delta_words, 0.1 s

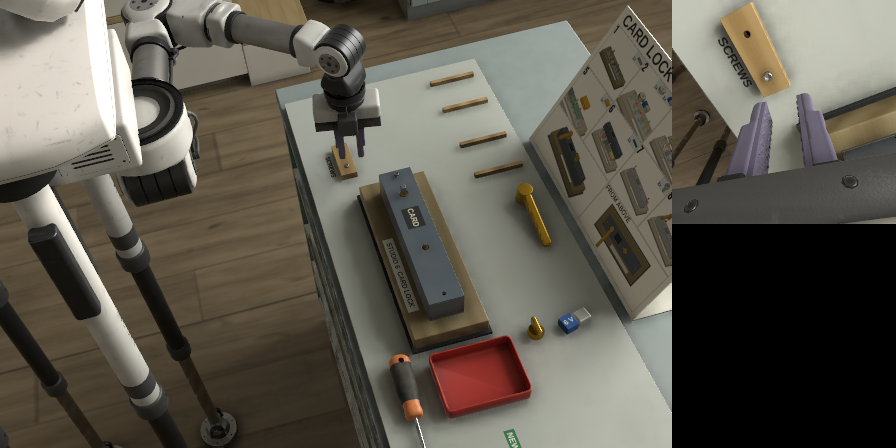R -78 1080 1062, 0 100 0, 100 0 4, 22. Base. Camera 2013, -7 77 64, 100 10 0

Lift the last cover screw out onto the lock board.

R right 30 up 22 near 31 cw 23 B500500500
